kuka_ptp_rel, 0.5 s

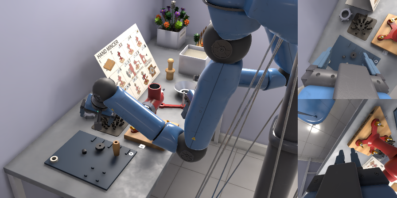R joints -38 -34 135 -9 -81 -102, 278 -97 80, 37 9 -93, 58 76 30, 23. L joints 7 3 118 21 -95 -70, 524 193 165, 44 -32 -84, -87 -39 -31, 94. Torso joints 769. Base. Camera -111 964 901, 40 -73 -55, -87 -48 1

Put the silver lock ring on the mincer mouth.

R: PTP_REL {A1 -3.95, A2 0.92, A3 -0.10, A4 -1.92, A5 -1.63, A6 3.61}
L: PTP_REL {A1 1.99, A2 -0.34, A3 -0.10, A4 1.44, A5 -0.01, A6 -1.48}
SET_base({forward 4.6, left -88.1, turn_left -13.43})
